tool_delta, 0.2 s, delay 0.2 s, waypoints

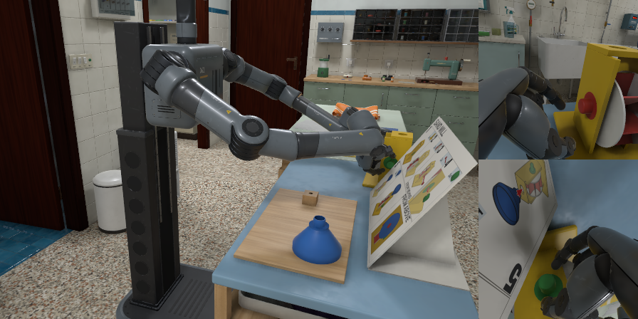R 479 376 1081, 86 25 44, -42 85 33, 24, tips 17 18 123, 26 74 125, 6 44 75, -13 40 67. L 534 391 1224, -6 66 -75, -92 25 29, 24, tips 17 -18 123, 26 -74 125, 6 -44 75, -13 -40 66. Base. Camera 469, 1 33 94, 100 -2 0

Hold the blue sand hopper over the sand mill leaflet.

R491499459498499499501t499500500i500500500m500500500r500500500 L494501493500500500501t500500500i500501500m500500500r500500499 B500500499
